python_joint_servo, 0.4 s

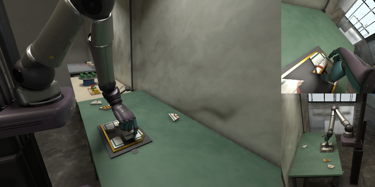R joints 41 55 49 137 68 -71 -22, 375 -71 53, 1 -1 -100, 47 -88 1, 42, tips 15 9 124, 16 85 125, 6 45 63, -10 42 56, -22 42 51. Torso joints 778. Base. Camera 259 -557 425, 32 88 -35, 94 -34 0
arm.servo_j([0.720, 0.957, 0.851, 2.388, 1.179, -1.243, -0.385])
arm.gripper.move(0.042)
arm.move_thumb(0.015, 0.009, 0.124)
arm.move_index(0.016, 0.085, 0.125)
arm.move_middle(0.006, 0.045, 0.063)
arm.move_ring(-0.010, 0.042, 0.056)
arm.move_little(-0.022, 0.042, 0.051)
torso.move(0.778)
base.move(0.000, 0.000, 0.000)

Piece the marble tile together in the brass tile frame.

arm.servo_j([0.729, 0.971, 0.827, 2.390, 1.180, -1.255, -0.348])
arm.gripper.move(0.027)
arm.move_thumb(0.016, 0.032, 0.121)
arm.move_index(0.017, 0.062, 0.122)
arm.move_ring(-0.011, 0.042, 0.056)
